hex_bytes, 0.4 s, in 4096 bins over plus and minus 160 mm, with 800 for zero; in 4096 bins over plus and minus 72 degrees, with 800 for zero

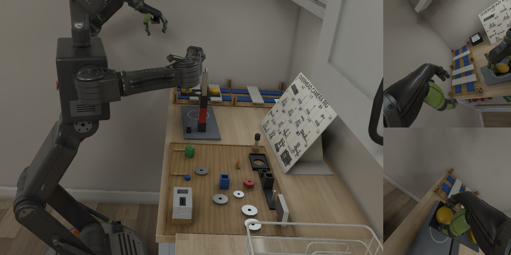R 13 641 1625, -1 100 -1, -7 1 100, 43, tips 15 18 124, 24 76 126, 6 76 125, -10 43 56, -22 42 51. L -146 420 1789, 16 99 7, -92 17 -35, 60, tips 15 -10 124, 24 -84 126, 6 -85 126, -10 -40 66, -21 -39 59. Base. Camera 1667, 3 46 89, 100 -5 0

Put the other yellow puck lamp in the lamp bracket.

8008008008008008006097F46DC81A8118CE80F8018CD81B8017F081B80080080080080080080080080061A800800800800800800800800800800800800800800800800800800
